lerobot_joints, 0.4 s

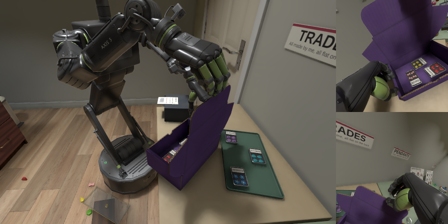R joints 82 22 -40 62 45 -68 27, 732 -179 314, 32 24 -92, 94 -1 33, 14, tips 15 32 124, 21 61 125, 4 62 125, -12 62 122, -27 64 109. L joints 63 -1 -46 68 25 -80 48, 630 -49 107, -1 -21 -98, -100 2 0, 26, tips 15 -27 124, 21 -67 125, 4 -68 126, -12 -68 122, -28 -70 110. Torso joints 434. Base. Camera 879 -519 481, -53 63 -56, 76 65 0
{"right_j1.pos": 82.4, "right_j2.pos": 22.2, "right_j3.pos": -40.4, "right_j4.pos": 61.7, "right_j5.pos": 44.7, "right_j6.pos": -68.4, "right_j7.pos": 26.9, "right_grip.pos": 15, "right_thumb_x.pos": 14.7, "right_thumb_y.pos": 32.2, "right_thumb_z.pos": 124.3, "right_index_x.pos": 21.2, "right_index_y.pos": 61.0, "right_index_z.pos": 125.0, "right_middle_x.pos": 4.4, "right_middle_y.pos": 61.5, "right_middle_z.pos": 125.4, "right_ring_x.pos": -12.3, "right_ring_y.pos": 62.2, "right_ring_z.pos": 121.8, "right_little_x.pos": -27.5, "right_little_y.pos": 64.1, "right_little_z.pos": 109.3, "left_j1.pos": 62.8, "left_j2.pos": -0.6, "left_j3.pos": -45.8, "left_j4.pos": 68.5, "left_j5.pos": 25.3, "left_j6.pos": -80.2, "left_j7.pos": 47.7, "left_grip.pos": 27, "left_thumb_x.pos": 15.0, "left_thumb_y.pos": -26.6, "left_thumb_z.pos": 124.5, "left_index_x.pos": 21.0, "left_index_y.pos": -67.2, "left_index_z.pos": 125.4, "left_middle_x.pos": 4.3, "left_middle_y.pos": -67.7, "left_middle_z.pos": 125.5, "left_ring_x.pos": -12.2, "left_ring_y.pos": -68.0, "left_ring_z.pos": 121.7, "left_little_x.pos": -27.9, "left_little_y.pos": -70.0, "left_little_z.pos": 109.6, "t1.pos": 434.3, "forward.pos": 0.0, "left.pos": 0.0, "turn_left.pos": 0.0}

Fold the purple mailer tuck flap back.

{"right_j1.pos": 82.4, "right_j2.pos": 22.1, "right_j3.pos": -40.5, "right_j4.pos": 61.4, "right_j5.pos": 44.6, "right_j6.pos": -68.2, "right_j7.pos": 26.8, "right_grip.pos": 6, "right_thumb_x.pos": 14.7, "right_thumb_y.pos": 37.2, "right_thumb_z.pos": 124.3, "right_index_x.pos": 21.2, "right_index_y.pos": 57.0, "right_index_z.pos": 125.0, "right_middle_x.pos": 4.4, "right_middle_y.pos": 56.5, "right_middle_z.pos": 125.4, "right_ring_x.pos": -12.3, "right_ring_y.pos": 57.2, "right_ring_z.pos": 121.8, "right_little_x.pos": -27.5, "right_little_y.pos": 59.1, "right_little_z.pos": 109.3, "left_j1.pos": 62.8, "left_j2.pos": -0.6, "left_j3.pos": -45.8, "left_j4.pos": 68.4, "left_j5.pos": 25.3, "left_j6.pos": -80.1, "left_j7.pos": 47.6, "left_grip.pos": 27, "left_thumb_x.pos": 15.0, "left_thumb_y.pos": -26.3, "left_thumb_z.pos": 124.5, "left_index_x.pos": 21.0, "left_index_y.pos": -67.1, "left_index_z.pos": 125.4, "left_middle_x.pos": 4.3, "left_middle_y.pos": -66.9, "left_middle_z.pos": 125.0, "left_ring_x.pos": -12.2, "left_ring_y.pos": -68.2, "left_ring_z.pos": 121.8, "left_little_x.pos": -27.8, "left_little_y.pos": -70.3, "left_little_z.pos": 109.6, "t1.pos": 434.3, "forward.pos": 0.0, "left.pos": 0.2, "turn_left.pos": 0.0}
